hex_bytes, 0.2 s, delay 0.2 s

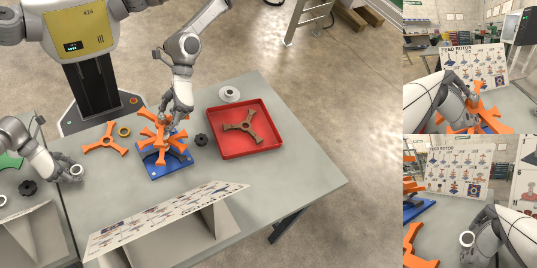R -358 977 493, 49 84 25, 46 0 -89, 34, tips 13 16 134, 16 86 135, 6 47 80, -11 43 71. L -63 800 580, -48 84 -26, -48 0 88, 25, tips 14 -22 134, 17 -77 135, 7 -48 68, -11 -46 60. Base. Camera 997, 5 83 56, 100 -6 0

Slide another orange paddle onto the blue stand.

800800800800800800AC38008008008008008008008008008008008007C0808858800800800E91800800800800800800800800800800800800800800800
